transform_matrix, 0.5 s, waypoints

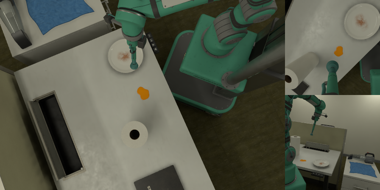R 368 320 309, -9 27 -96, 2 -96 -27, 40. Camera 239 536 1329, 5 -12 -99, -93 -37 -1
matrix: 0.996 0.015 -0.090 0.368 0.039 -0.963 0.266 0.320 -0.083 -0.268 -0.960 0.309; gripper: 0.040

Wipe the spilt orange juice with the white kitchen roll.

matrix: 0.965 -0.026 -0.261 0.346 0.178 -0.666 0.725 0.377 -0.192 -0.746 -0.638 0.238
